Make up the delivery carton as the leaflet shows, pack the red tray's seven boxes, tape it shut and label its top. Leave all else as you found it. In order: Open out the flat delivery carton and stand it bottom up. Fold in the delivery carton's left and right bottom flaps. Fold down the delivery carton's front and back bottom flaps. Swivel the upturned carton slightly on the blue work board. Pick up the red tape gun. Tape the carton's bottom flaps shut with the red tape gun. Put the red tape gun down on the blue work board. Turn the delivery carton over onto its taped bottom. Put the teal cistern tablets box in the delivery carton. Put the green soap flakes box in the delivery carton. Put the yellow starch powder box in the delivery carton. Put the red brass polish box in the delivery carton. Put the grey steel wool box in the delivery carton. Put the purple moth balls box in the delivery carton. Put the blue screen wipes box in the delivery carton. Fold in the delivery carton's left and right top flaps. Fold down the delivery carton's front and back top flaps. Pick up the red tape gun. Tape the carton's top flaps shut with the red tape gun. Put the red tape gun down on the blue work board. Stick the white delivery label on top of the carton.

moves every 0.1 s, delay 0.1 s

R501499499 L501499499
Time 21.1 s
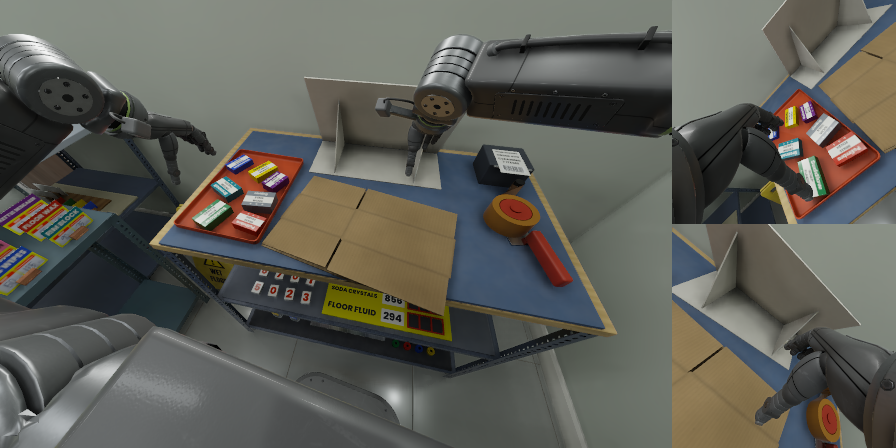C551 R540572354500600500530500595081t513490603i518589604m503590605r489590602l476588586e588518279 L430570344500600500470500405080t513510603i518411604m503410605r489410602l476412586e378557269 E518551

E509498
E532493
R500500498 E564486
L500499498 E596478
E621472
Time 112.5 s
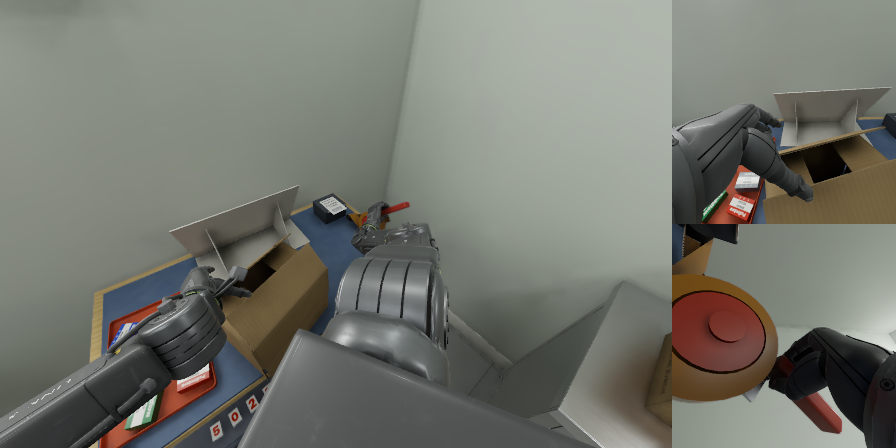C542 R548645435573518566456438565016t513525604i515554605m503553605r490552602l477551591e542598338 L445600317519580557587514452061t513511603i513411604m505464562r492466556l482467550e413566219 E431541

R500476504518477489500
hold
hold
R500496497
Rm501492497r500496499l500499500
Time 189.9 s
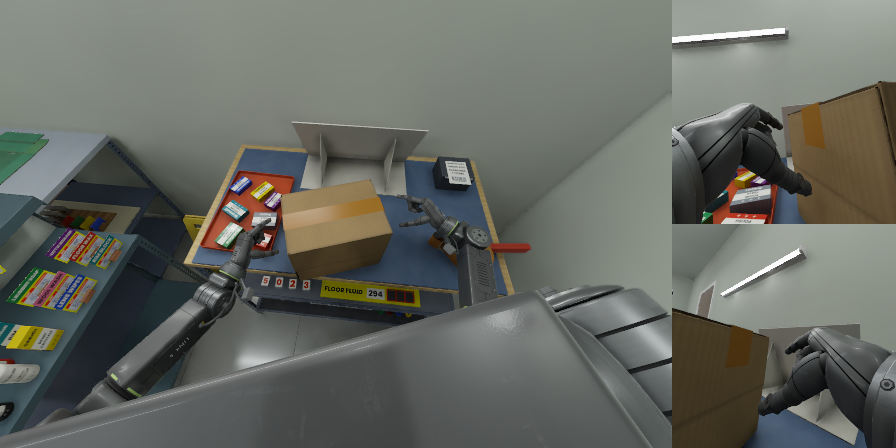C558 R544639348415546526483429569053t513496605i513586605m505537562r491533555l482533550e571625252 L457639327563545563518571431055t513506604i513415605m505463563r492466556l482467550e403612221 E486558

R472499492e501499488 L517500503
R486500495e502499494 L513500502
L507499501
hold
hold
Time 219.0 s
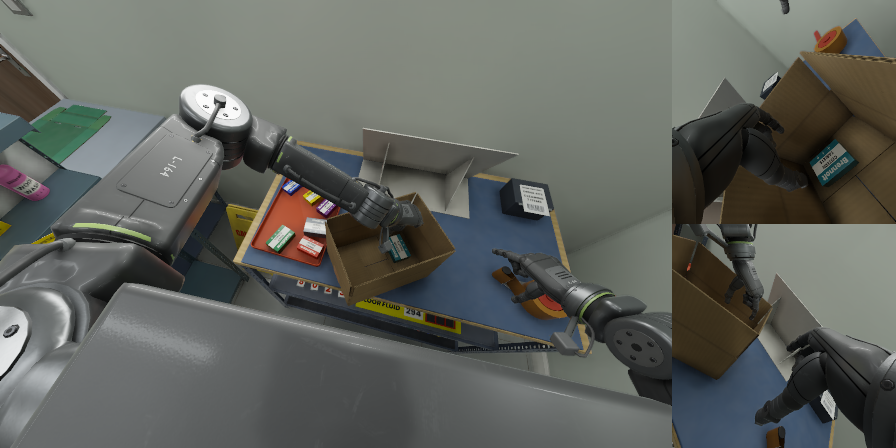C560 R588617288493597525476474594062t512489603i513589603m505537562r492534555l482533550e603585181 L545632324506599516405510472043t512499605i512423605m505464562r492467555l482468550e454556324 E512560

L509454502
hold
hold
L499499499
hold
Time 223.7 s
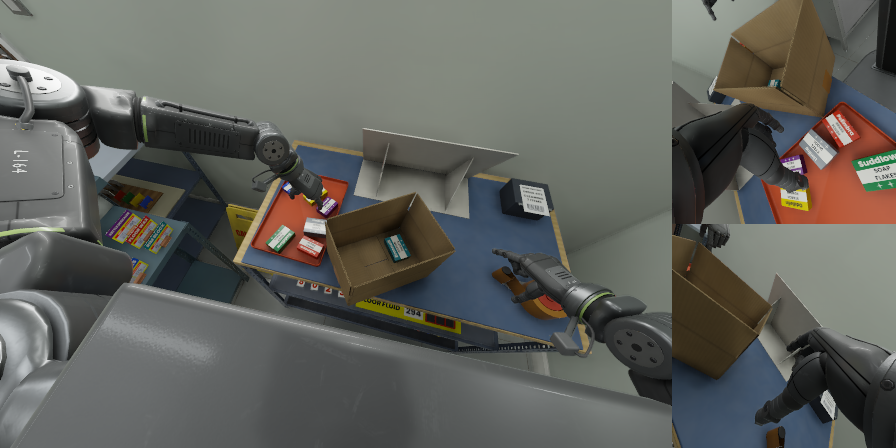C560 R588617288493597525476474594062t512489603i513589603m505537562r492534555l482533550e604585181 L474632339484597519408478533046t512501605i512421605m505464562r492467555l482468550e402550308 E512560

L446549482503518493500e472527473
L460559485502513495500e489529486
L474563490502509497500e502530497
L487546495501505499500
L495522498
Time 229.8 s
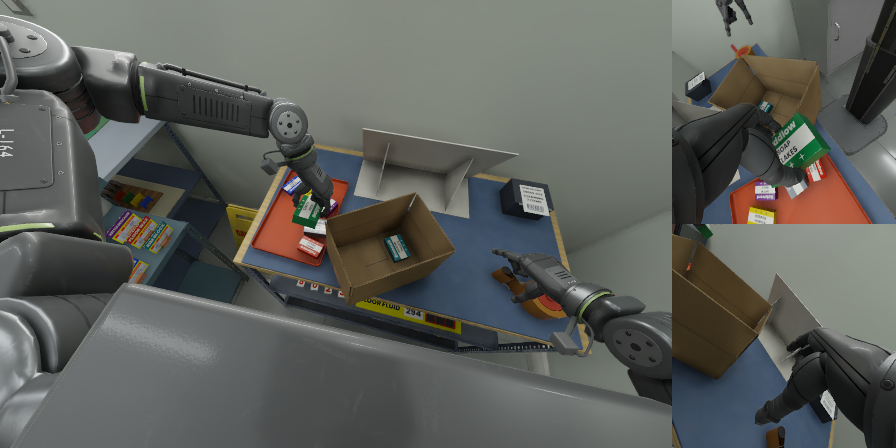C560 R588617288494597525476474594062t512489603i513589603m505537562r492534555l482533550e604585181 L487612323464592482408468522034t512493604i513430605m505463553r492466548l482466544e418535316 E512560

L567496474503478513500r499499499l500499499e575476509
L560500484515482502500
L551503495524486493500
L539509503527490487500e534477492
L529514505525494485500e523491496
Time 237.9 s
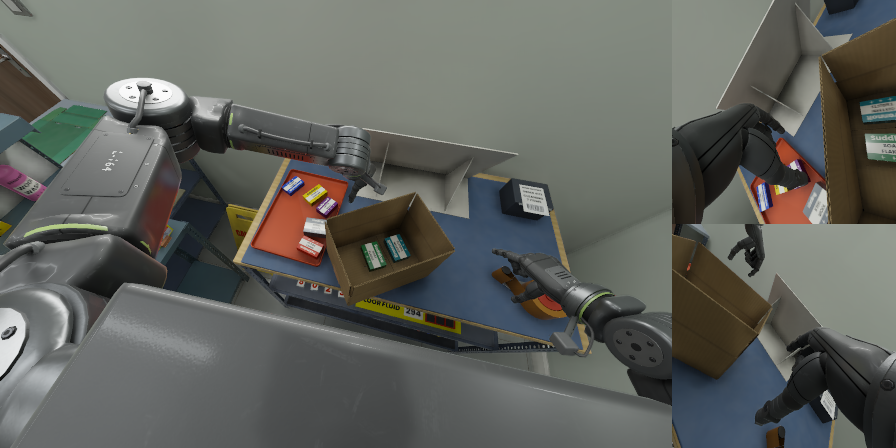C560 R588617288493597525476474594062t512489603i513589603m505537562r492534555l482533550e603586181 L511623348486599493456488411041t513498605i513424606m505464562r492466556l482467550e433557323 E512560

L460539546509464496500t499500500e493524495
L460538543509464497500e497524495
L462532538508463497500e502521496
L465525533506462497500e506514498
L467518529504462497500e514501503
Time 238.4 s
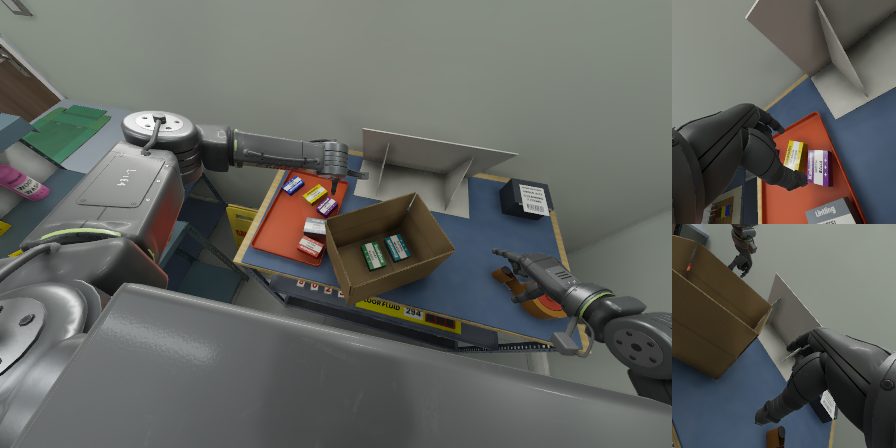C560 R588617288493597525476474594062t512489603i513589603m505537562r492534555l482533550e603586181 L495638367494600498511499401041t512498605i513424606m505464562r492466556l482467550e432567321 E512560

L469514526502463497500e519491506
L471516523500463496500e522489506
L472524522500464496500e526500504
L477541517500470497500e529520499
L483553512500479498500e529535493
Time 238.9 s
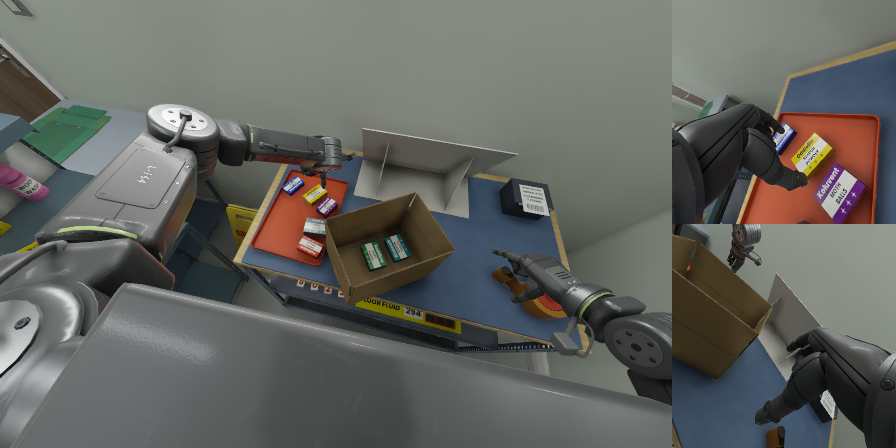C560 R588617288493597525476474594062t512489603i513589603m505537562r492534555l482533550e603586181 L482649378501600497562497422041t512498605i513424606m505464562r492466556l482467550e442567322 E512560

L490543505500488499500e522531493
L495523501
L498507499501499500500
hold
hold
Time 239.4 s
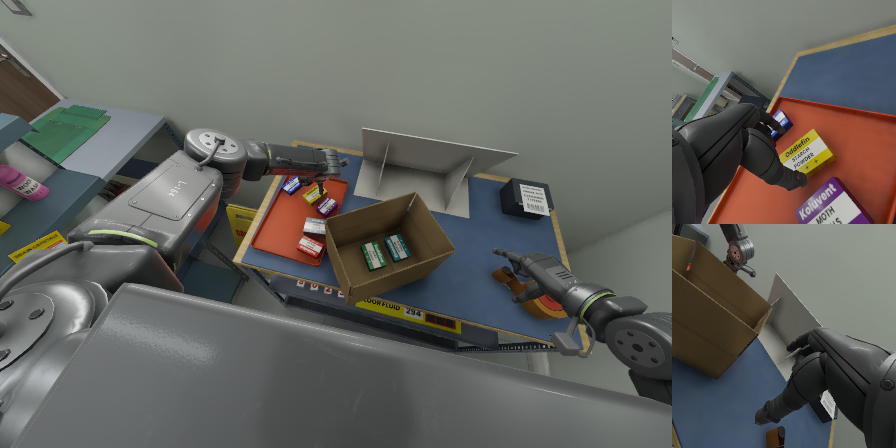C560 R588616288493597525476474594062t512489603i513589603m505537562r492534555l482533550e603586181 L480660379502600497570497429041t512498605i513424606m505464562r492466556l482467550e447574321 E512560

hold
hold
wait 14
L499509499t500501500i500499500
L499519499500501500500t500498500i500501500
L500527499t500496500i500503500
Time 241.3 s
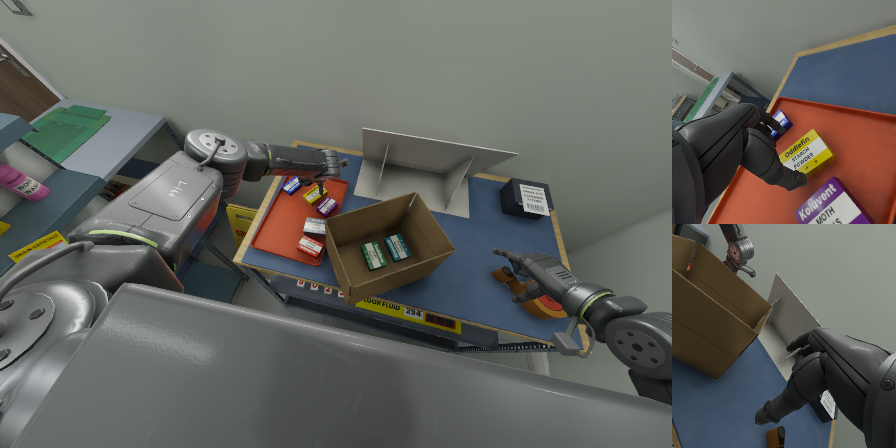C560 R588616288493597525476474594062t512489603i513589603m505537562r492534555l482533550e603586181 L480661379502600497570497429042t512498605i513423606m505464562r492466556l482467550e448576320 E512560

L500527499
L499519498t500496500i500503500
Lt500497500i500503500
L499501499t500497500i500503500
Lt501497500i500503500
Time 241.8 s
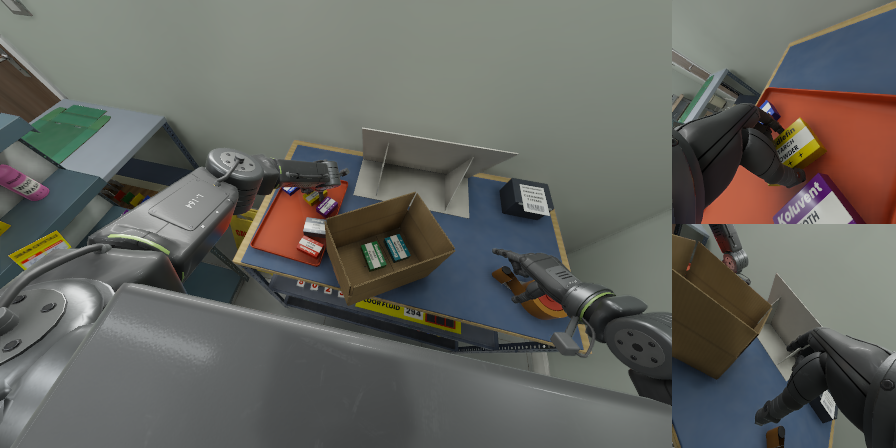C560 R588616288493597525476474594062t512489603i513589603m505537562r492534555l482533550e603586181 L480670379502600497569497428035t512493605i513427606m505464562r492466556l482467550e452582318 E512560

Lt501497500i500504500
Lt500496500
L499494499t500496500i500504500
L499484499500501499500t500498500i500502500
L500462498500502499500t500494499i500506499m500500499r500500499l501500499e479472511
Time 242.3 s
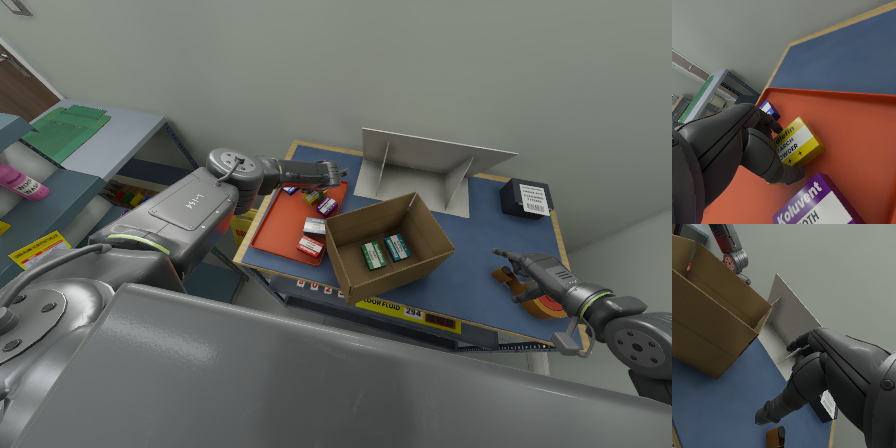C560 R588616288493597525476474594062t512489603i513589603m505537562r492534555l482533550e603586181 L480669379502600497569497428030t513490605i513431606m505464562r492466556l482467550e451581318 E512560

L501441495500504499500t501489499i501511499m500500497r500500497l501500498e469457514
L505428488500509500500t501489499i501511499e465449513
L509426481499515499500t501487498i501513498m500500497l501500498e467445510
L516434471498523499500m500500497r500500498l500500498e470446505
L521444462498530498500r500500498e471452500
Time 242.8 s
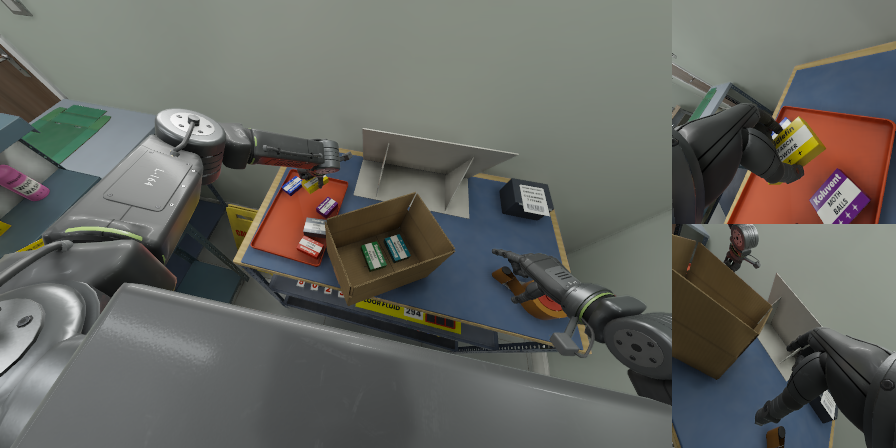C560 R588617288493597525476474594062t512489603i513589603m505537562r492534555l482533550e603586181 L483643375503600497559496419028t513489604i513433605m505463559r492466553l483467548e437559323 E512560

L526456456498535498500m500500497r500500498l500500498e476463498
L531463454498537498500e481471496
L536467453497538498500m500500498r500500498l500499498e490477497
L542467453498539499500m500500498r500500498
L548466454499538499500
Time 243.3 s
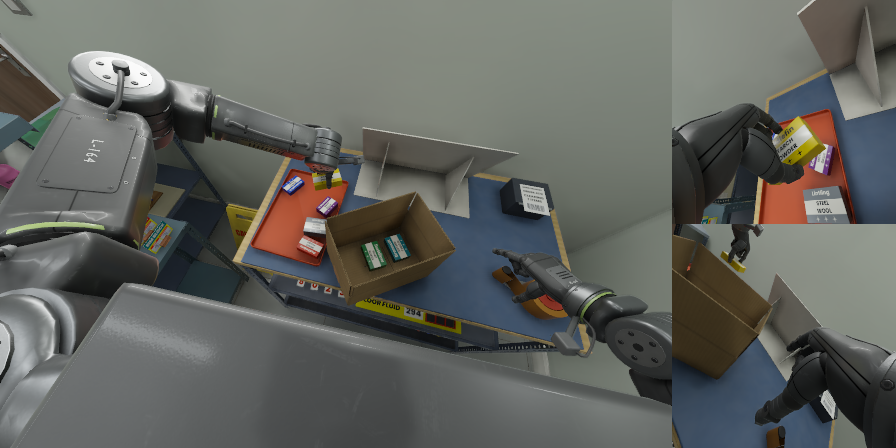C560 R588616288493597525476474594062t512489603i513589603m505537562r492534555l482533550e603586182 L497623356503600493509493401028t513489604i513433605m505463555r492467550l482466545e430545322 E512560

L553467454499538499500
L556470456499538499500t500487499m500499499r500499499l500499499
L558474458500538499500
L557481462501538499500
L557489467502539499500e538493503
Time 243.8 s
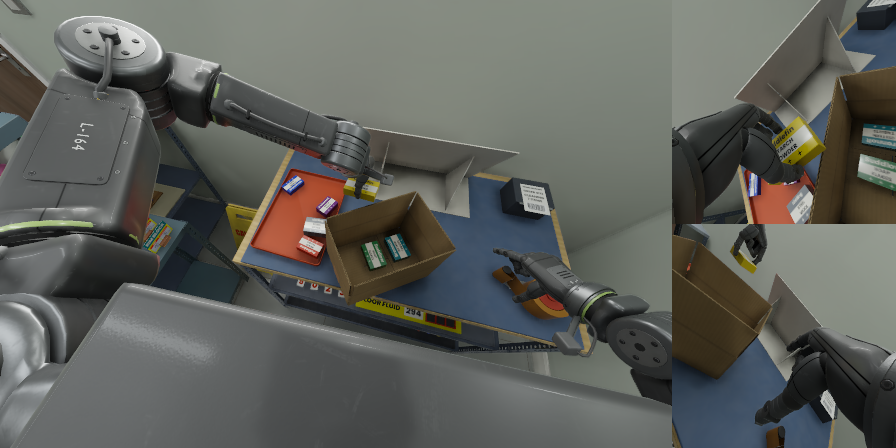C560 R588616288493597525476474594062t512489603i513589603m505537562r492534555l482533550e603586182 L521610338499600493452493412028t513489605i513433605m505462553r492466548l482465544e440539323 E512560

L554504472502538499500r500499499l500500499
L549517477503535499500
L533517485502524499500
L516509492
Lr499499499
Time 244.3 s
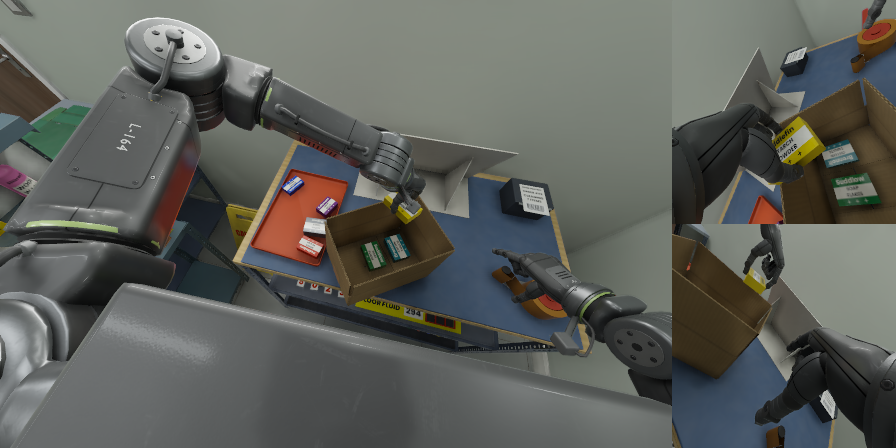C560 R588617288493597525476474594062t512489603i513589603m505537562r492534555l482533550e603586182 L541614328496600497417495444028t513489605i513433605m505462553r492465547l482465543e452541324 E512560

L499500498500501499500
hold
hold
hold
hold
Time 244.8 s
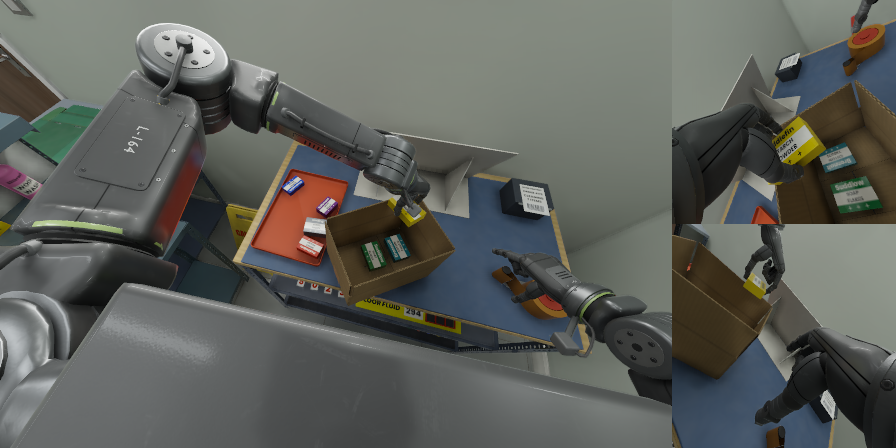C560 R588616288493597525476474594062t512489603i513589603m505537562r492534555l482533550e603586182 L542615328497600497415496447028t513489605i513433605m505462553r491464547l481465542e454542324 E512560

hold
hold
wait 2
L500503499500501500500
L506524497500505500500
L512548494501509500500e519531500
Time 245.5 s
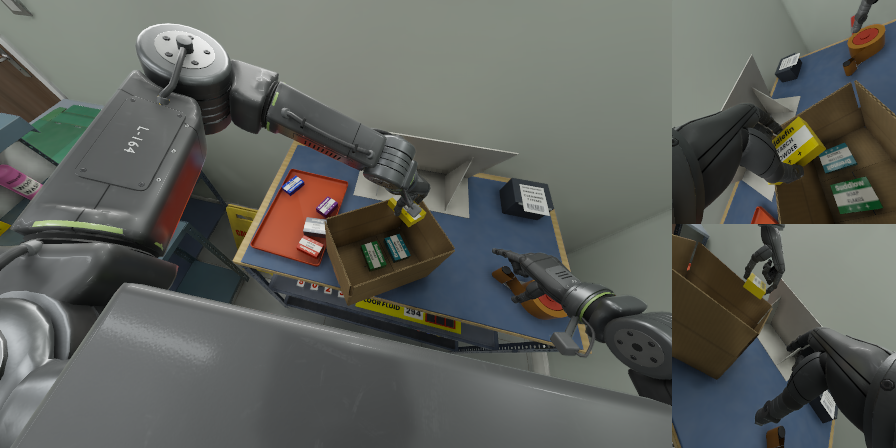C560 R588616288493597525476474594062t512489603i513589603m505537562r492534555l482533550e603586182 L543616328497600497415496447028t513489605i513433605m505462553r491464547l481465542e454544325 E512560

L514566493501510499500e524545497
L511573495501508499500e518556494
L506576496501506499500e511563490
L501576497
L499561497
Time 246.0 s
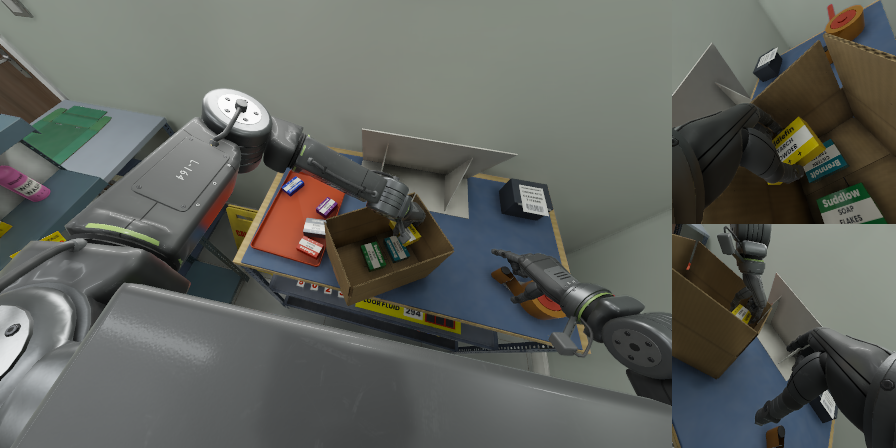C560 R588617288493597525476474594062t512489603i513589603m505537562r492534555l482533550e603586181 L548646326497600498409496458028t513489605i513433605m505462553r491464547l481465542e462568322 E512560

L498544498
L499527498
L499517499t501490499i501509499
L499509499t500497500i500503500
Lt500501500i500499500
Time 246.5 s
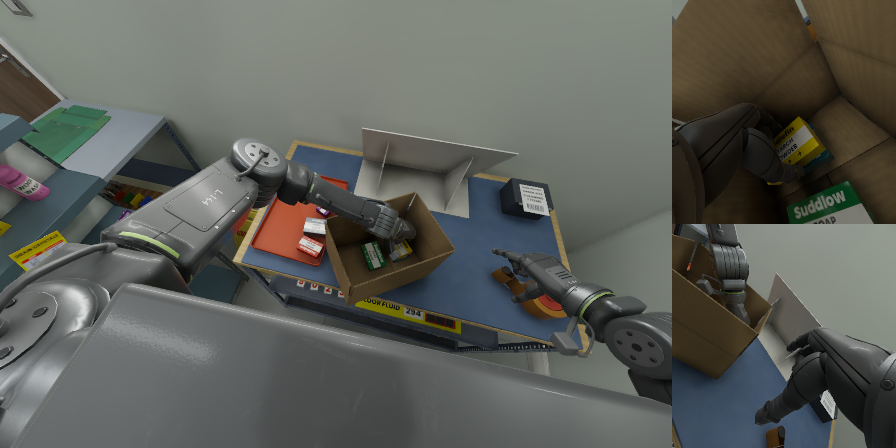C560 R588617288493597525476474594062t512489603i513589603m505537562r492534555l482533550e603586182 L548663326497600498409497459028t513489605i513433605m505462553r491464547l481465542e464578318 E512560

Lt500501500i500499500
Lt500502500i500498500
Lt500502500i500498500
Lt500506500i500495500m500500501r500501501l500500501
Lm500501505
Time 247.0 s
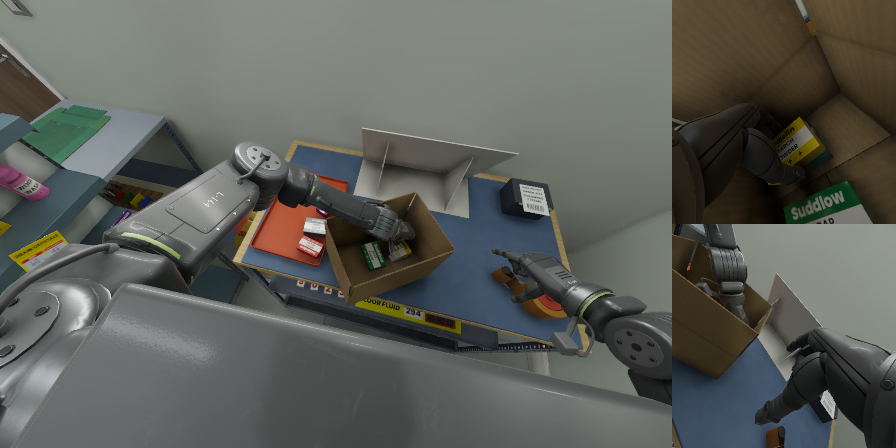C560 R588617288493597525476474594062t512489603i513589603m505537562r492534555l482533550e603586182 L548663326497600499409497459033t512492605i512430605m505462553r491464547l481465543e464579318 E512560

Lm500500505r500500504l500501503
Lt500501500m500500505r500501503l501502505
Lm500500505r500501506
Ll500500503
Lr500500504l500500501
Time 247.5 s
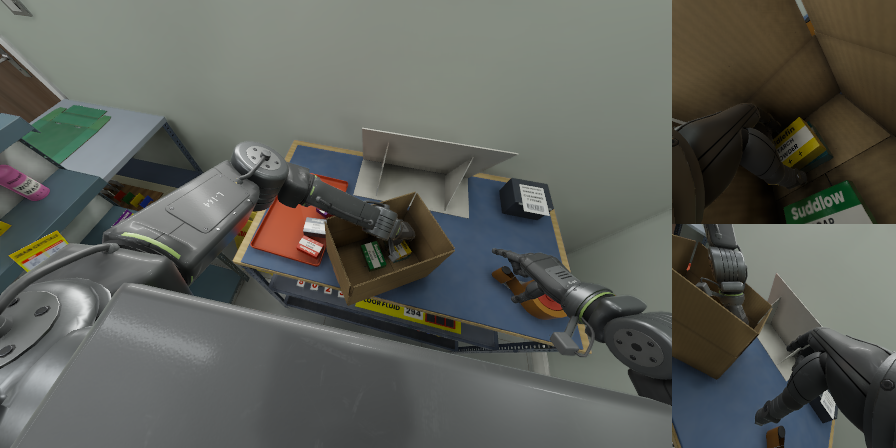C560 R588617288493597525476474594062t512489603i513589603m505537562r492534555l482533550e603586182 L548663326497600499409497459039t512496605i512426605m505463561r491466552l482467548e464579318 E512560

Ll500500501
Ll501500501
hold
Ll501500501
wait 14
L499486500
L498471499
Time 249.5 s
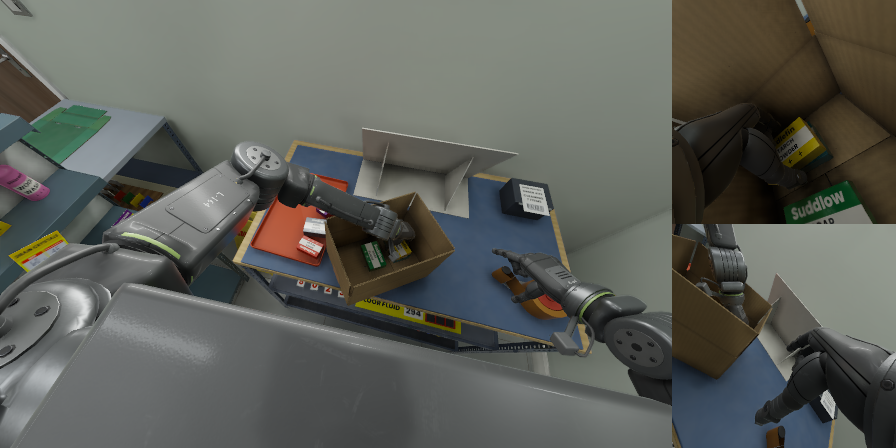C560 R588617288493597525476474594062t512489603i513589603m505537562r492534555l482533550e603586182 L548662326497600499409497459039t513496605i512426605m505463562r491466555l482467550e464578318 E512560

L496451499500501501500e492464513
L493437498500503501500e489449516
L485429496500507502500
L476429493500511503500t500502500i500498500
L463435490500516504500
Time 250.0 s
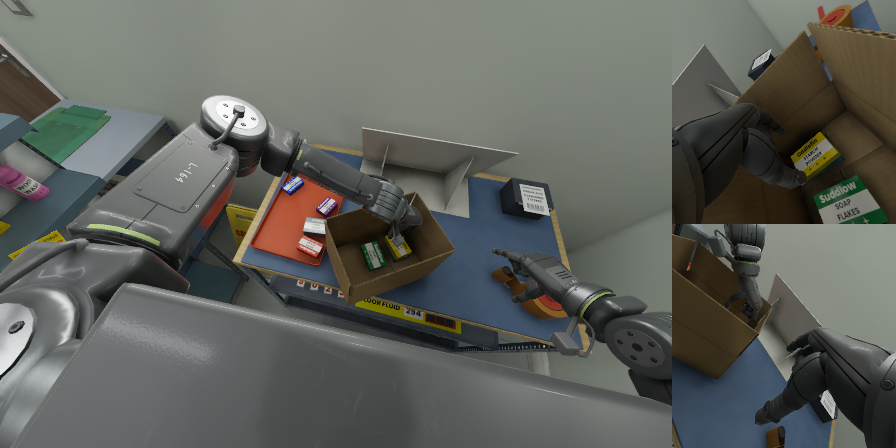C560 R588616288493597525476474594062t512489603i513589603m505537562r492534555l482533550e603586182 L543635325495600500406495465039t512496605i512425605m505463562r491466555l482467550e456556324 E512560

L452443487500521506500i500498500
L443456485500525507500e458443496
L438468483500528508500e458451491
L436481482499529508500
L435490482499530508500
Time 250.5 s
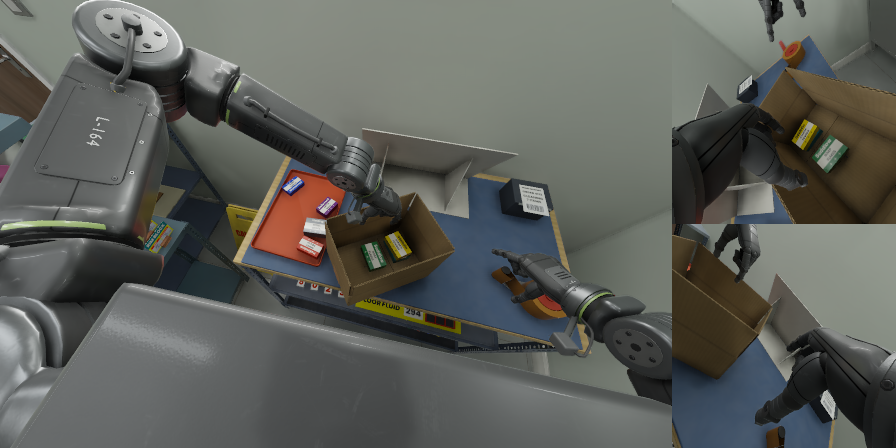C560 R588617288493597525476474594062t512489603i513589603m505537562r492534555l482533550e603586182 L519617319486599504401486501042t512498605i512424605m505463562r491466555l482467550e438534322 E512560

L432497482499531508500
L428503481500533509500
L426507480500534509500
L426510480499535509500e447519479
L427512481498536508500e447527475
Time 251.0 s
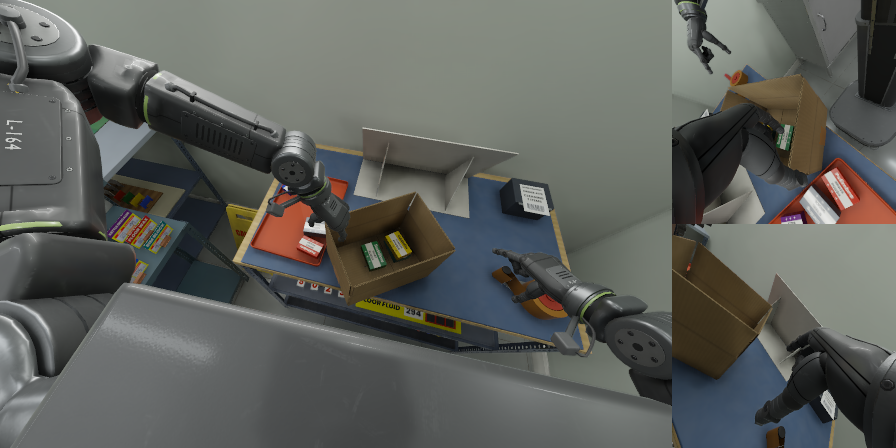C560 R588616288493597525476474594062t512489603i513589603m505537562r492534555l482533550e603586182 L491618311479597513413475544042t512498605i512424605m505463562r491466555l482467550e419534316 E512560

L429515482498537506500e449527471
L435519484497537504500e457527471
L445524488496536500500e469525475
L470532498493533494500
L496539509490530488500
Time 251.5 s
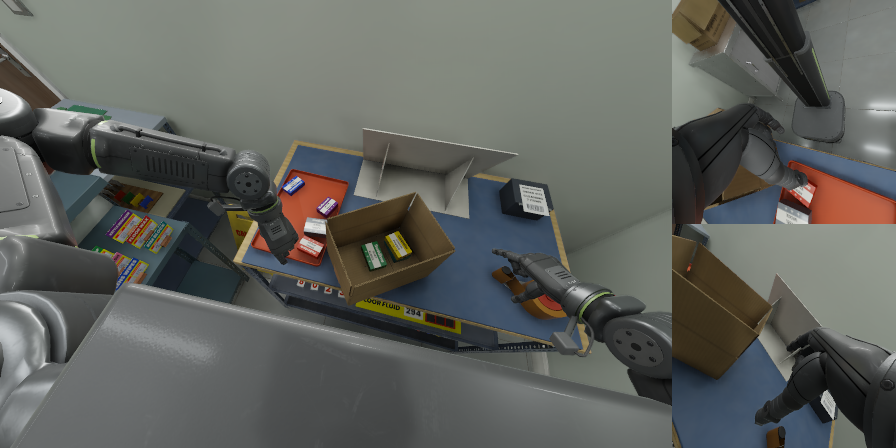C560 R588617288494597525476474594062t512489603i513589603m505537562r492534555l482533550e604586182 L463628305487597520455476586042t512498605i512424605m505463562r491466555l482467550e397548303 E512560

L516538520489531486500
L525532527492532487500
L526521530497534489500
L524515530501535490500e542508525
L521516529503536491500e542506522
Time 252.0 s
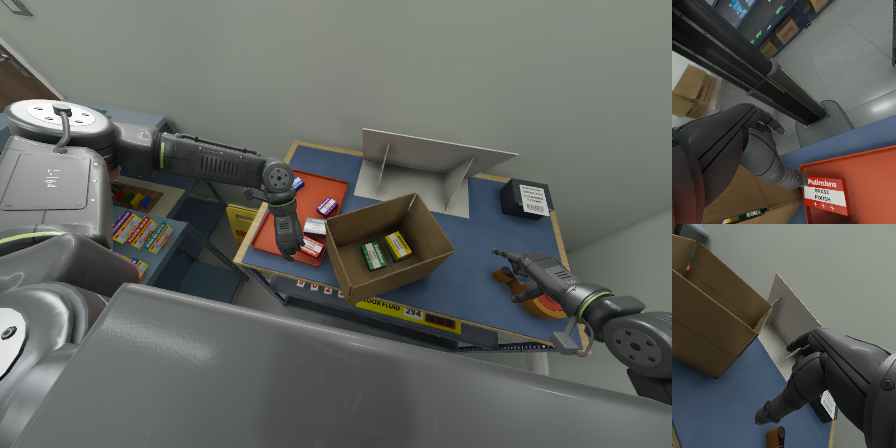C560 R588617288494597525476474594062t512489603i513589603m505537562r492534555l482533550e603586181 L471641315510599509495492600042t512498605i512424605m505463562r491466555l482467550e408556311 E512560

L518523528504535493500e543510519
L514541523504529494500e540524513
L510554517504520496500e535533507
L505544509503511498500e523527502
L501523503502505499500e511514500
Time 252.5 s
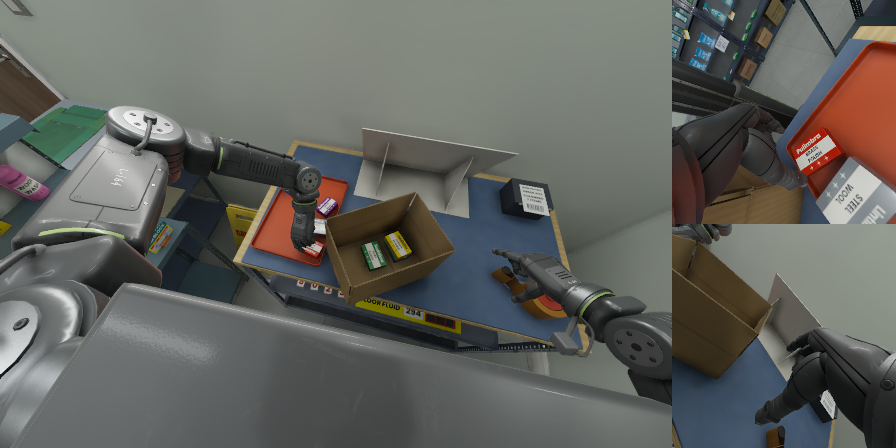C560 R588617288493597525476474594062t512489603i513589603m505537562r492534555l482533550e603586181 L479658326523597505538486591042t512498605i512424605m505463562r491466555l482467550e428566319 E512560

hold
hold
hold
hold
hold
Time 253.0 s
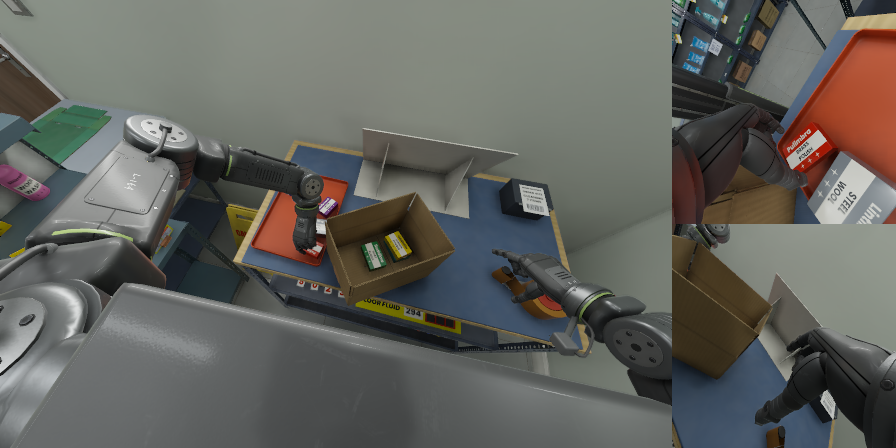C560 R588617288493597525476474594062t512489603i513589603m505537562r492534555l482533550e603586182 L479660326524597506539485591042t512498605i512424605m505463562r491466555l482467550e429568320 E512560

hold
hold
hold
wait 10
L497507499500501500500i500499500
L496514498
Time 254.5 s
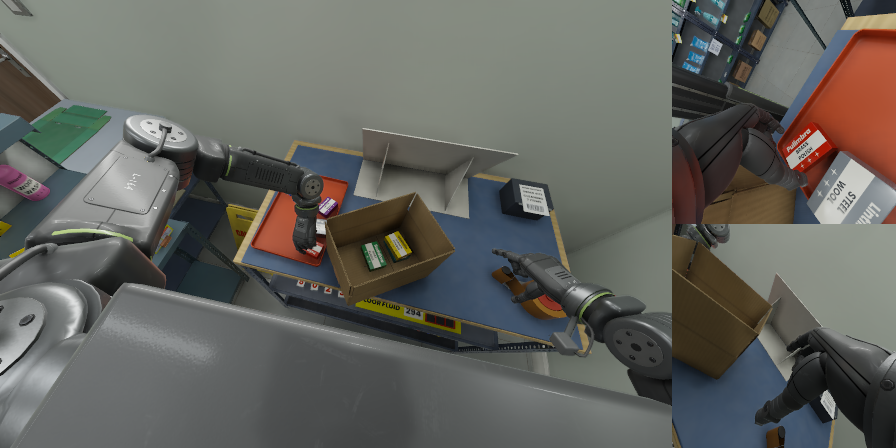C560 R588617288493597525476474594062t512489603i513589603m505537562r492534555l482533550e603586182 L479660326524597506539485591042t512498605i512423605m505463562r491466555l482467550e429568319 E512560

L497518498500501500500
L498518499t500499500i500503500
L499518499t500497500i500505500
L499517499i500505500
L499512499t500497500i500505500
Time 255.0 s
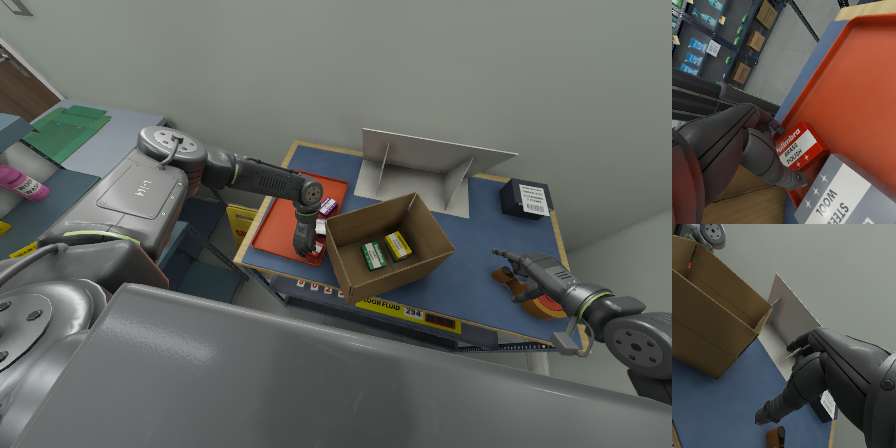C560 R588617288493597525476474594062t512489603i513589603m505537562r492534555l482533550e603586181 L478668326524597505540485590039t513497605i512426605m505463562r491466555l482467550e431574318 E512560

Lt500497500i500505500
Lt500497500i500505500
Lt500497500i500505500
Lt500497500i500505500
L500498499t500501500i500501500
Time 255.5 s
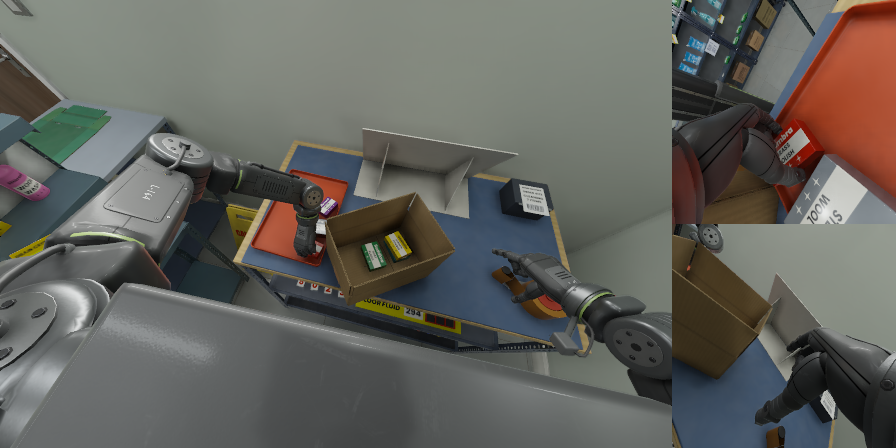C560 R588617288493597525476474594062t512489603i513589603m505537562r492534555l482533550e603586182 L478670326524597506540485590032t512493605i512433605m505463562r491466555l482467550e432575318 E512560

L500494499t500497500i500504500
L499485499t501491499i501508499m500500498r500500498l500500498e496488503
L496464498501499500500t500487499i501512498m500500497e485473504
L492443496502496501500r500500497e473461502
L483433490503489502500t500487499i501514498m500500497l501500498e458455495
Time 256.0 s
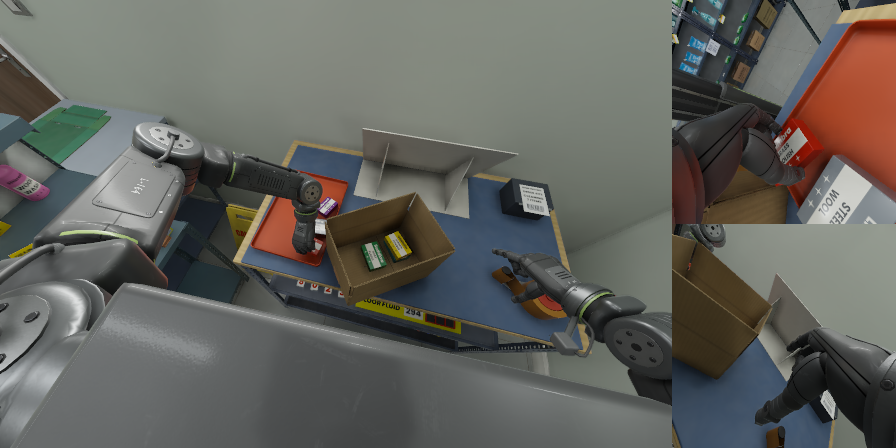C560 R588617288493597525476474594062t512489603i513589603m505537562r492534555l482533550e603586181 L477659325523597507539484591030t513492604i512435605m505463559r491466553l482467548e427566319 E512560

L473436483505482503500r500500498e449457486
L461453476507474503500i502513498m500500497r500500498l501500498e441464475
L455471472509469504500r500500498l500500498e437479464
L458484471509465505500e442494459
L465488472509464505500m500500498r500500498l500500498
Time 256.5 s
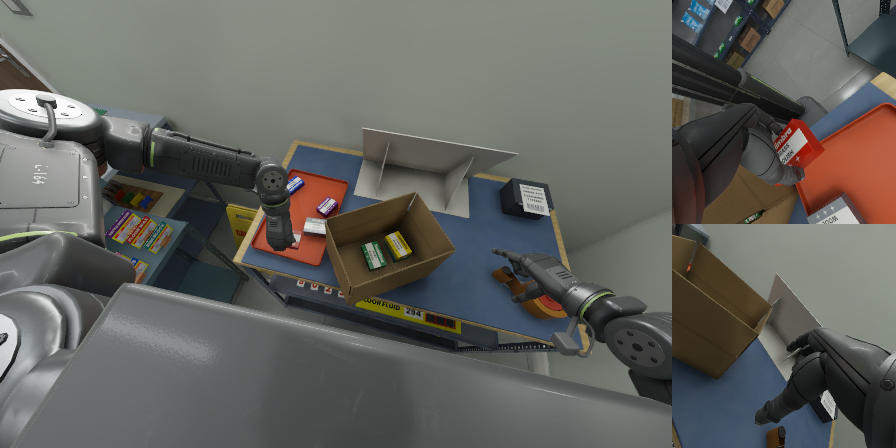C560 R588616288493597525476474594062t512489603i513589603m505537562r492534555l482533550e603586182 L462640316511596526503474596030t512492605i513435605m505463556r492466551l482467545e401553307 E512560

L479485475508464506500
L494480478507465506500
L512473482506466506500t501487499m500499498r500499498l500499499
L526467486505468506500
L539463490504469505500
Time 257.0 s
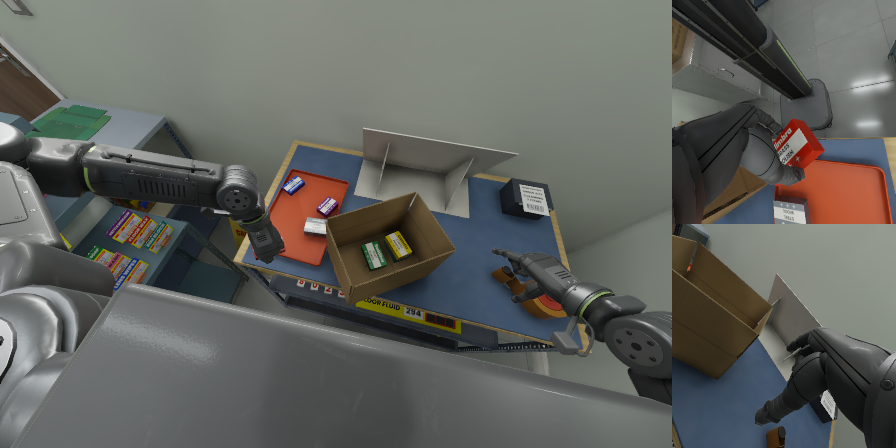C560 R588616288494597525476474594062t512489603i513589603m505537562r492534555l482533550e604586182 L460630308485592536457461581030t512492605i513435605m505462553r492465548l482466543e393551299 E512560

L548463494503469503500e533485531
L556466499502467500500e543483535
L561470502502466497500
L565476506502465494500
L566482509503464492500
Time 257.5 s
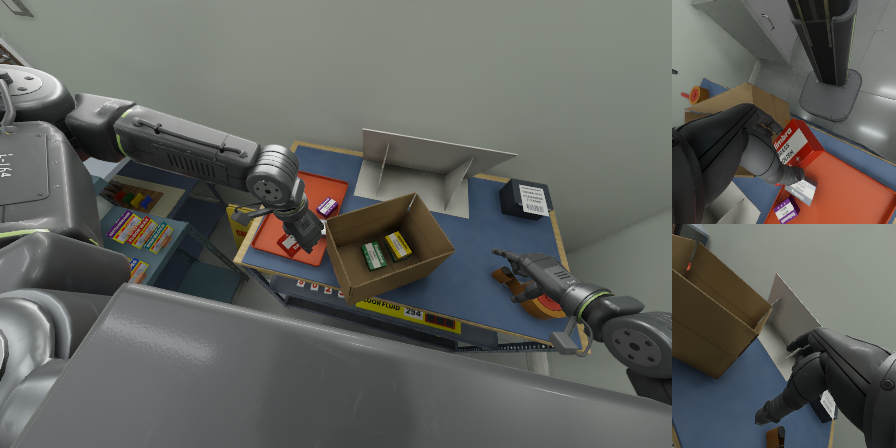C560 R588617288494597525476474594062t512489603i513589603m505537562r492534555l482533550e603586182 L484616308468591528423458548030t512492605i513435605m505462553r492465548l482466543e411545314 E512560

L567488513503464489500
L567494516504465487500t502487499r500499499l500499500
L566506517504466486500e548515516
Re501501501 L560515516505469486500e545521512
L541515511503478490500e532519507
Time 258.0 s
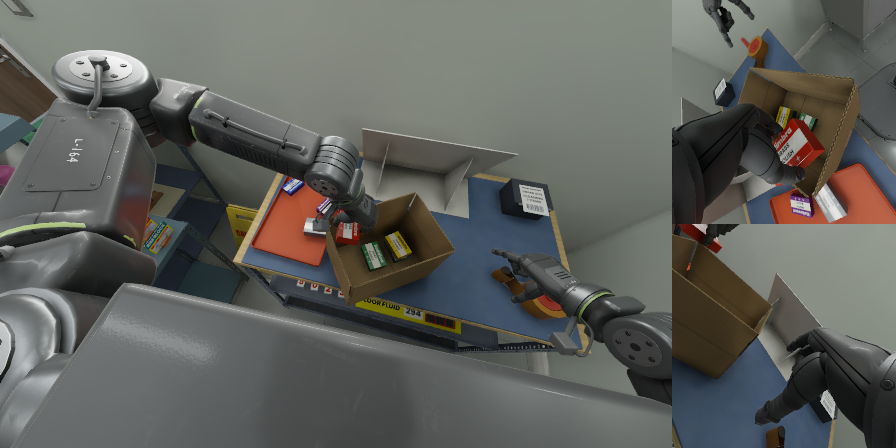C560 R588617288493597525476474594062t512489603i513589603m505537562r492534555l482533550e603586182 L514615315472595517404472499030t513492605i513435605m505462553r492464547l482465543e432549323 E512560

L520508505502489494500e514510503
hold
hold
hold
hold
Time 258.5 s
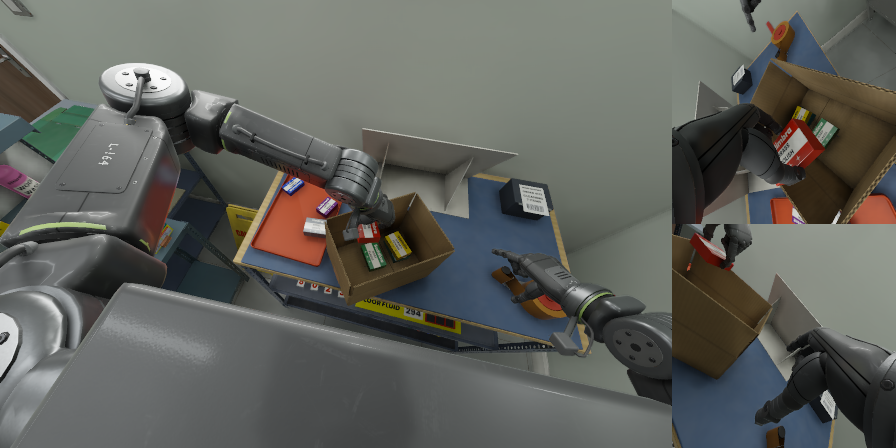C560 R588617288493597525476474594062t512489603i513589603m505537562r492534555l482533550e603586182 L519618316475596516403477489030t513492605i513435605m505462553r492464547l482465543e436551324 E512560

hold
hold
L499500500
hold
hold
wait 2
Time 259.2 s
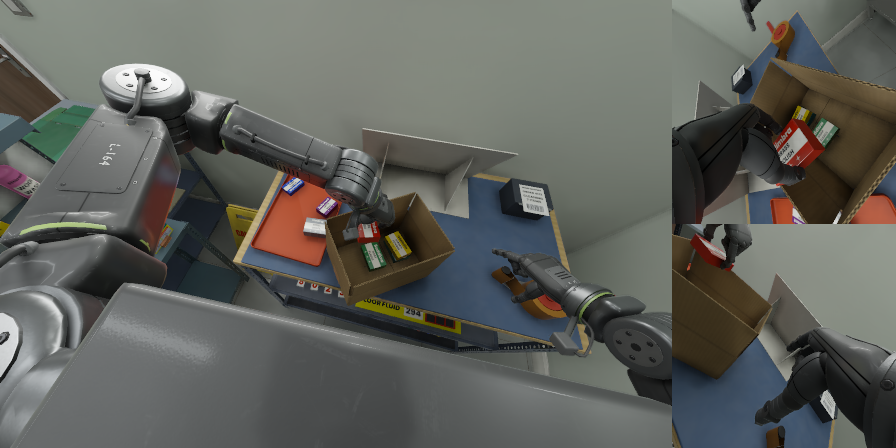C560 R588617288493597525476474594062t512489603i513589603m505537562r492534555l482533550e603586182 L519618317475596516403477489030t513492605i513435605m505462553r492464547l482465543e436552324 E512560

hold
hold
L499499499
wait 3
L512521503501493497500
L525544506502487494500
L528562507502486494500
L522570505502489495500
L513574502502493497500e518551488
